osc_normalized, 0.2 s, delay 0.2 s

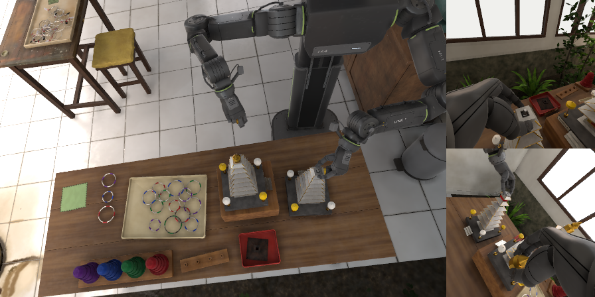R 372 -373 1172, 0 0 -100, 89 45 0, 18, tips 12 24 104, 19 54 105, 5 55 105, -9 36 47, -18 35 43. L 553 -115 1111, 2 -64 -76, -100 -4 1, 13, tips 13 -22 104, 12 -57 105, 5 -38 52, -8 -36 47, -18 -35 43. Base. Camera 892 -304 2073, -41 -13 -90, -1 99 -14

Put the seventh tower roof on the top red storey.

[0.000, 0.000, 0.000, 0.000, 0.000, 0.000, 0.93, 0.000, 0.000, 0.000, 0.000, 0.000, 0.000, 0.000, 0.000, 0.000, 0.000, 0.000, 0.000, 0.000, 0.000, 0.000, 0.000, 0.000, 0.000, 0.000, 0.000, 0.000, 0.48, 0.000, 0.025, 0.000, 0.000, -0.026, 0.000, 0.000, 0.000, 0.000, 0.001, 0.006, 0.009, -0.004, 0.001, 0.009, 0.000, 0.000, 0.000]
